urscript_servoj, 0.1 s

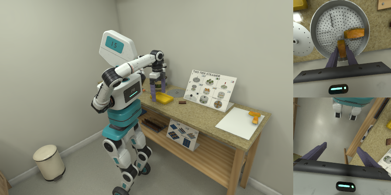R joints 139 13 -101 84 -43 97 -111, 371 -20 319, 0 0 -100, 0 100 0, 128. L joints 59 126 -82 55 114 -87 1, -9 794 115, 0 0 -100, -95 31 0, 31. Torso joints 372. Base. Camera 827 -877 800, -48 75 -45, 86 50 -9
servoj([2.4249, 0.2293, -1.7548, 1.4646, -0.7508, 1.6962, -1.9325]) # right
rq_move(0) # right
servoj([1.0360, 2.1964, -1.4259, 0.9521, 1.9932, -1.5105, 0.0189]) # left
rq_move(192) # left
set_torso([0.372])
set_base([0.000, 0.000, 0.0000])

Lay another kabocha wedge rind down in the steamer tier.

servoj([1.0435, 2.1971, -1.4356, 0.9606, 1.9907, -1.5014, 0.0234]) # left
rq_move(255) # left
set_base([0.000, 0.000, -0.0001])
